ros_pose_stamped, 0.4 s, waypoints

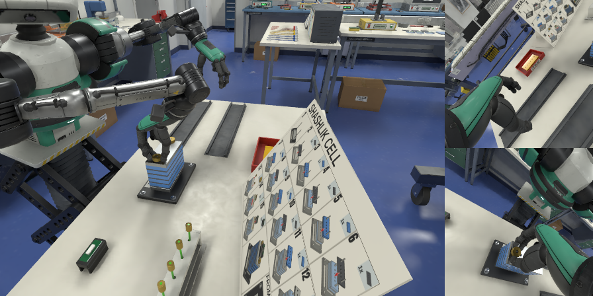R 429 -65 120, 0 0 -100, -100 3 0, 19, tips 15 29 125, 24 62 126, 6 63 126, -10 40 66, -21 39 59. L 415 321 182, 0 0 -100, -98 21 0, 77, tips 15 -1 124, 24 -93 125, 7 -93 126, -10 -40 66, -22 -39 59. Base. Camera 777 -516 496, -30 78 -54, 93 36 0
right_pose: {position: {x: 0.4288, y: -0.0647, z: 0.1200}, orientation: {x: 0.696, y: -0.718, z: -0.001, w: 0.002}}
right_gripper: {position: 0.0187}
right_thumb: {thumb_x: 0.0153, thumb_y: 0.0289, thumb_z: 0.1249}
right_index: {index_x: 0.0242, index_y: 0.0623, index_z: 0.1261}
right_middle: {middle_x: 0.0062, middle_y: 0.0630, middle_z: 0.1259}
right_ring: {ring_x: -0.0097, ring_y: 0.0401, ring_z: 0.0659}
right_little: {little_x: -0.0215, little_y: 0.0393, little_z: 0.0592}
left_pose: {position: {x: 0.4145, y: 0.3214, z: 0.1825}, orientation: {x: 0.628, y: -0.778, z: 0.001, w: 0.003}}
left_gripper: {position: 0.0767}
left_thumb: {thumb_x: 0.0149, thumb_y: -0.0009, thumb_z: 0.1244}
left_index: {index_x: 0.0241, index_y: -0.0925, index_z: 0.1253}
left_middle: {middle_x: 0.0067, middle_y: -0.0926, middle_z: 0.1256}
left_ring: {ring_x: -0.0098, ring_y: -0.0405, ring_z: 0.0656}
left_little: {little_x: -0.0216, little_y: -0.0388, little_z: 0.0594}
base: {forward: 0.0000, left: 0.0000, turn_left: 0.000}

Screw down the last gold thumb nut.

right_pose: {position: {x: 0.4297, y: -0.0646, z: 0.1205}, orientation: {x: 0.600, y: -0.800, z: -0.002, w: 0.000}}
right_gripper: {position: 0.0020}
right_thumb: {thumb_x: 0.0162, thumb_y: 0.0427, thumb_z: 0.1206}
right_index: {index_x: 0.0230, index_y: 0.0548, index_z: 0.1238}
right_middle: {middle_x: 0.0064, middle_y: 0.0568, middle_z: 0.1231}
right_ring: {ring_x: -0.0097, ring_y: 0.0401, ring_z: 0.0634}
right_little: {little_x: -0.0205, little_y: 0.0393, little_z: 0.0562}
left_pose: {position: {x: 0.4146, y: 0.3216, z: 0.1824}, orientation: {x: 0.628, y: -0.778, z: 0.001, w: 0.003}}
left_gripper: {position: 0.0770}
left_thumb: {thumb_x: 0.0150, thumb_y: -0.0003, thumb_z: 0.1244}
left_index: {index_x: 0.0241, index_y: -0.0927, index_z: 0.1253}
left_middle: {middle_x: 0.0067, middle_y: -0.0928, middle_z: 0.1256}
left_ring: {ring_x: -0.0099, ring_y: -0.0408, ring_z: 0.0649}
left_little: {little_x: -0.0214, little_y: -0.0388, little_z: 0.0594}
base: {forward: 0.0001, left: -0.0001, turn_left: 0.000}
